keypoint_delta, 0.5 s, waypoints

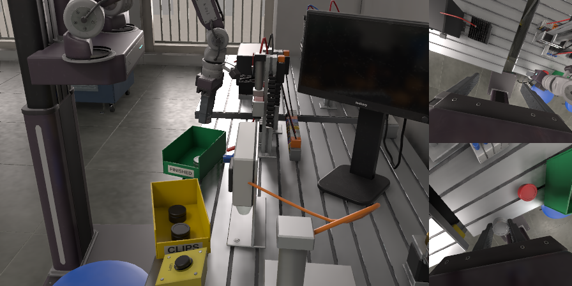R -29 523 1310, -14 99 5, -35 0 -94, 39. L -10 263 1509, 0 100 0, -1 0 -100, 110. Camera 569, 0 43 91, 100 0 0

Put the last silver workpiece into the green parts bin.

R496444464486500464513500536 L500500499500500501500500501
